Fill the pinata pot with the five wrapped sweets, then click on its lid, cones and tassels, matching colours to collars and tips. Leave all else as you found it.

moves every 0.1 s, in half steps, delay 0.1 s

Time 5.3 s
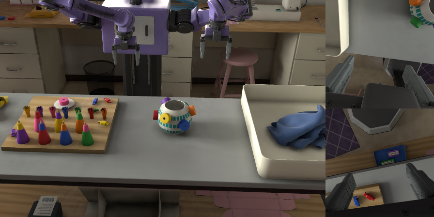C532 R459699669500600500600500491094e378622677 L556669623500600500400500509094e593640693

hold
B501500505
B503500517
B507500534
L504502500 B510500550
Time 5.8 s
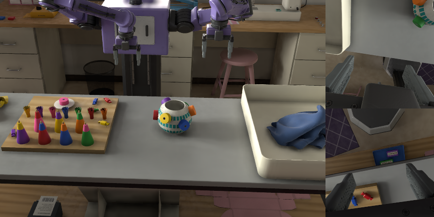C532 R462699667500600500600500496094e381622671 L561669626500600500400500504094e595640698

R504500499 B512501561
B513501567
L502498502 B514501567
B513501563
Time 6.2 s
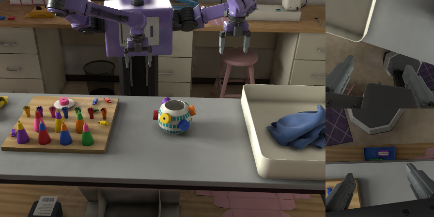C532 R477699662499600500599501515094e397622650 L582669641500600500401500484094e601640718

B511501556
B508500544
B506500528
L496498500 B503500511
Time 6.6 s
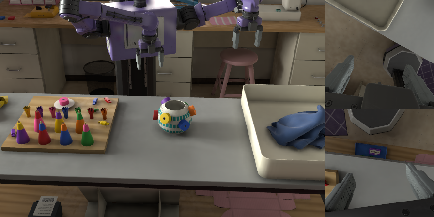C532 R488699660499600500596501529094e410622637 L595669653500600500404500471094e603640732

R496500500
hold
L498500500
hold
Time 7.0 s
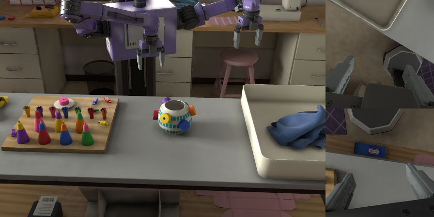C532 R488699659500600500596500529094e410622637 L594669653500600500404500471094e603640732

hold
hold
hold
hold
hold
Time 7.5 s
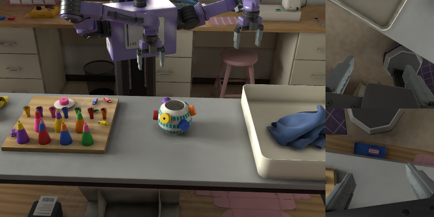C532 R488699659500600500596501529094e410622637 L595669653500600500404500471094e603640732

hold
R502500498
R509502493499500496500
R518502486497498490500
R531504476496498483500
R542504467495498477500e498506498
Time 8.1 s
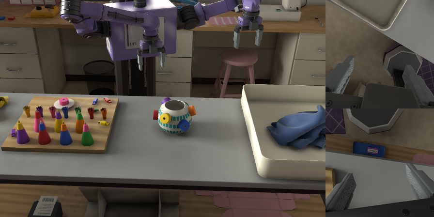C532 R490699658503600499596498529094e410622636 L595669653500600500404500471094e603640732

R556506459493498473500e497506496
R565504450490496467500e495508495
R574500441489494460500e493514491
R583494432486492454500e491516491
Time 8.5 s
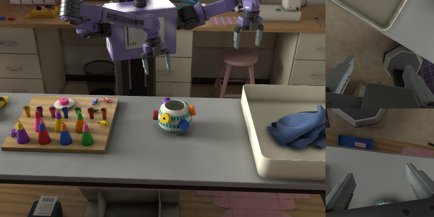C532 R499700651519598495594484531094e409624635 L595669653500600500404500471094e603640732

R588490426484490450500e491518491
R590484423483488445500e489520489
R591478421481486443500e489522489
R587470420479482441500e487524488
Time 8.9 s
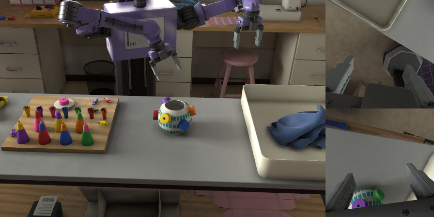C532 R513698639545588489584462539094e408627634 L595669653500600500404500471094e603640732

R582466422477480441500e487526488
R573462429477476439500e485528488
R562460435475470438500e485528488
R549460448475466440500e483530488
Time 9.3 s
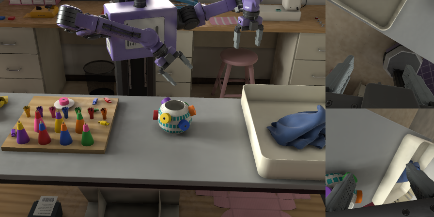C532 R527693627573567487562443554094e406631632 L595669653500600500404500471094e603640732

R533464460473460444500e483530488
R518470472470454448500e485532488
R504478480462446453500e489532489
R494484485447440457500e497528490
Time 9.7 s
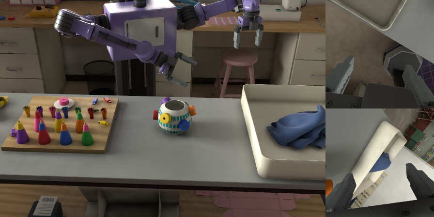C532 R533687620592539498528438574094e404635630 L595669653500600500404500471094e603640732

R488492486428432463500e511518491
R480496481407426466500e525506493
R470508478391422470500e535500494
R457520476382416473500e543494497
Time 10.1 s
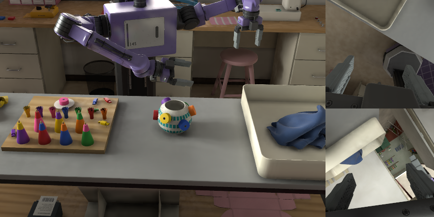C532 R531686617595524523484474595094e407637629 L594669653500600500404500471094e603640732

R440534476382412477500e544490499
R423542474385408482500e546490500
R405550470393404487500e546490502
R390554460400402494500e546490504
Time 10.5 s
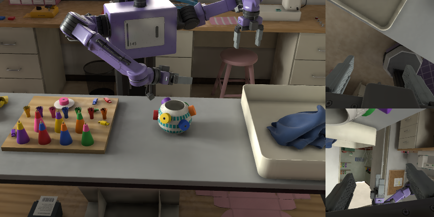C532 R521691613580536548440539570094e414636629 L595669653500600500404500471094e603640732

R377550450409400501500e544490505
R366542441420400508500e542492505
R359530434430402513500e540492505
R358518430439406519500e539490507
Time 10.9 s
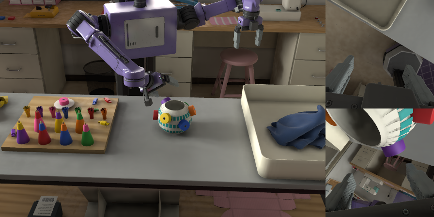C532 R501699604548565559419558501094e421635629 L595669653500600500404500471094e603640732

R360502426449410522500e537492507
R366488425459418525500e533494506
R374476428468424528500e531496508
R385466433474432529500
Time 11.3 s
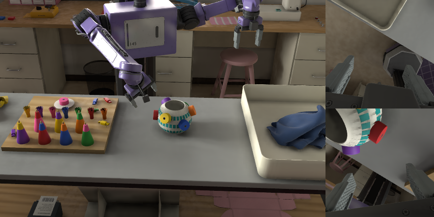C532 R478699592510585552427541446094e426634630 L595669653500600500404500471094e603640732

R399458439480442530500
R412456447484450528500
R427456457489458525500
R442462467493466521500
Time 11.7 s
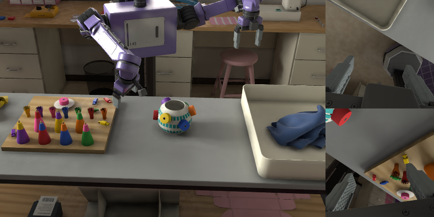C532 R461693581480589540444523420094e430633631 L595669653500600500404500471094e603640732

R457468474496476516500
R472478482497484512500
R485486490
hold
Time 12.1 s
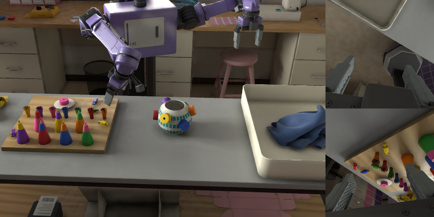C532 R454688577467588534454516413094e431633631 L595669653500600500404500471094e603640732

hold
hold
R496506501500500500460 L496500498500502500464
R484532498500500500460 L476500479500512500500
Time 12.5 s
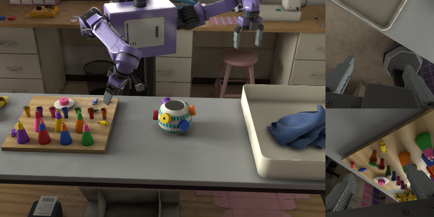C532 R453687577466588533454515412094e431633631 L595669653500600500404500471089e603640732

R470564498500500502460 L455500458500526500500
R461590509502500500473e449512486 L435496440500536500500
R457604523e423518484 L426494428500542500500
R457608535500500500500e409526483 L425490424500544500500
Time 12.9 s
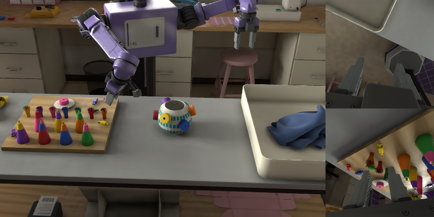C532 R449698577465587534454516413028e424635629 L588669646500600500401500485058e601635724

R459608541498500500500e411532485 L425492424500546500500
R458606543 L424504428498546502500
R461604541 L422518430498546502500
R468582532 L420524434498544502500
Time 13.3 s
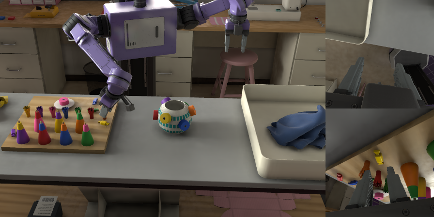C532 R441716584465588534454515412028e411640627 L575668634500600501401500511058e596630711

R479558524500500500485 L419526436500544500500
R488530513 L425520440500540500500
R495510505 L434514447500536500500
R505486495 L456508462498524502500
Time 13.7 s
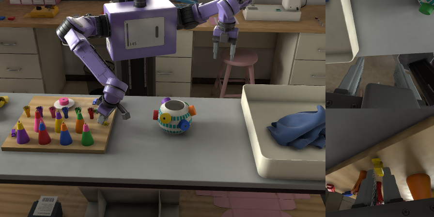C532 R438724587465588533454515412016e407641627 L562672623500600501406500535058e590629700

R516462484500500500500 L476504479
R533430476497502496496
R551410478491504491500
R572406489485506488500
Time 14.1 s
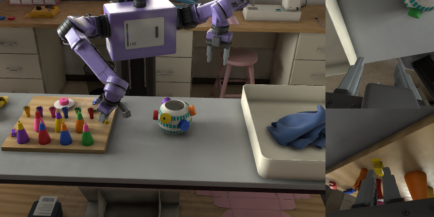C532 R441718585467588533454515413016e410638628 L558673619500600500409500542058e588629697

R589412499482508486500
R606428505482508484500
R620442509482508484500
R630458508482508484500
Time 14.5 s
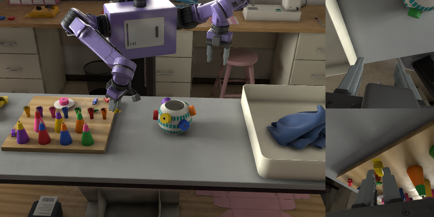C532 R456704584475594525451510413016e415631631 L558673620500600500409500542058e588629697

R632466506482508484500
R634474507480508481500
R636478505480508481500
R636480505480508481500
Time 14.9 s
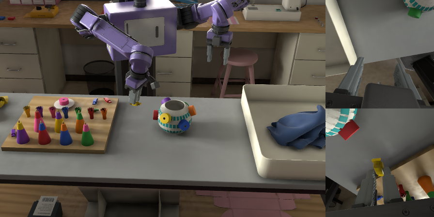C532 R478698585485598515448506415016e426630632 L558673620500600500409500542058e588629697

R636482507482508484500
R632484508482508484500
R624490509482508484500
R604504509486506486500
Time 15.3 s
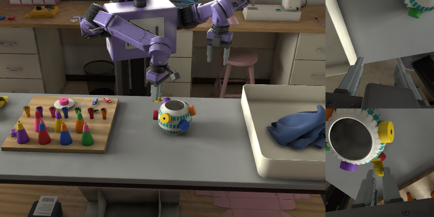C532 R500695587494600506445502417016e439631635 L558673620500600500409500542058e588629697

R580518508491504491500
R548518504
R524512501
hold
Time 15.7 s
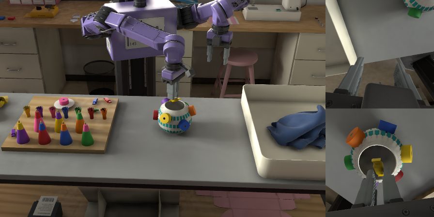C532 R513697588499600501443500418016e445634636 L558673620500600500409500542058e588629697

hold
hold
hold
R500530500498500500500
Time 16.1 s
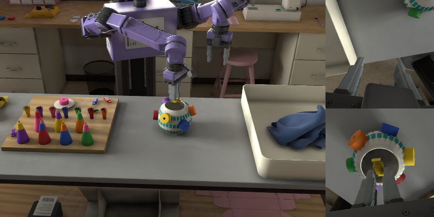C532 R513697588500600500443500418016e446634636 L558673620500600500409500542058e588629697

R500558498
R500582498e496534483
R500590498e498538484
R500592500
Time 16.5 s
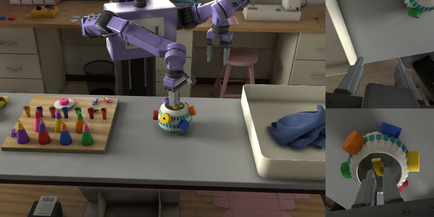C532 R514709588500600500443500418016e445638634 L558673620500600500409500542058e588629697

R500590500
R500582502
R500568502500500500512
R500544500
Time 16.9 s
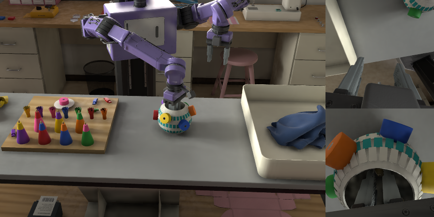C532 R514722588500600500443500418028e447644633 L558673620500600500409500542058e588629697

hold
R500506500
hold
hold
R498464500
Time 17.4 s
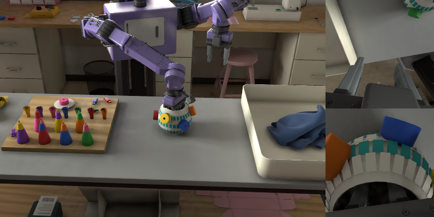C532 R514725588500600500443500418028e447646632 L558673620500600500409500542058e588629697

R500428500
R500392500
R495380505
R467396520
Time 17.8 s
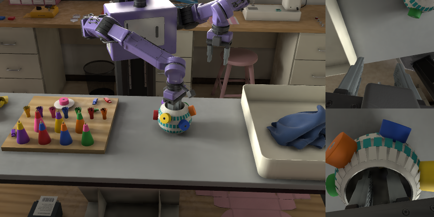C532 R513714588500600500443500418028e445639634 L558673620500600500409500542058e588629697

R435426540
R403460554504502499500
R383484562508504499500
R375498567514508500500
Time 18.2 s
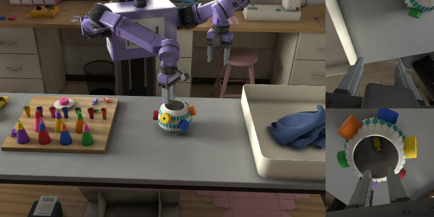C532 R503702594500600500442500418028e430625635 L558673620500600500409500542058e588629697

R373504569522510501500
R371506569524514503500
R371506569524516505500e385486518
R369506568519520510500
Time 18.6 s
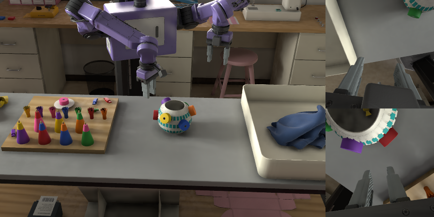C532 R482702604500599510437508423028e410620638 L558673620500600500409500542058e588629697

R371506569516522514500
R370508571512524518500
R374510573507526521500
R380512576503526523500
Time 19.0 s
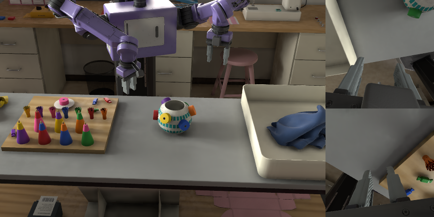C532 R461703615495598518427509432028e394617645 L558673620500600500409500542058e588629697

R390518573499524522500
R411530566500518516500
R437542553
R464536534501504506500
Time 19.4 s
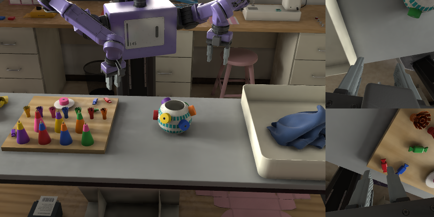C532 R444706627488597519419501442028e384615652 L558673620500600500409500542058e588629697

R482522518
hold
hold
hold
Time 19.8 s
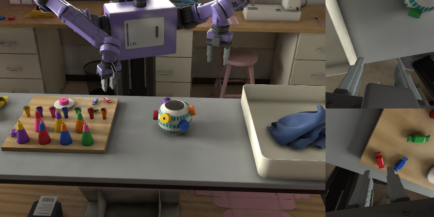C532 R440710630486597520418500442028e383616653 L558673620500600500409500542058e588629697

hold
R495526505500494500500
R490552513500488500500
R486574518500488500500
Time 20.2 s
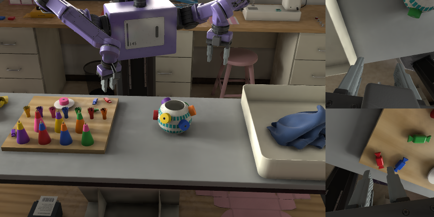C532 R440713631485597519420500440028e383617651 L558673620500600500409500542058e588629697

R486580518
R488570515
R491552511
R495530505
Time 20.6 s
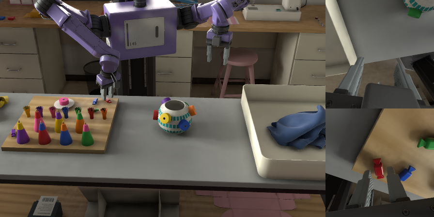C532 R437725633485597519422500438028e384621647 L558673620500600500409500542058e588629697

hold
hold
R500500502500500500485
hold
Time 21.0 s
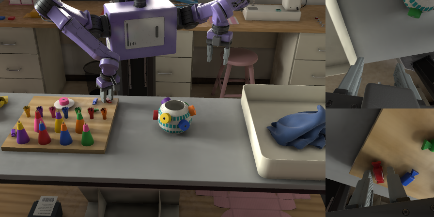C532 R437727633485597519422500438016e384621646 L558673620500600500409500542058e588629697

hold
R500500500
R500496498500500500496
R505474495
R512446487
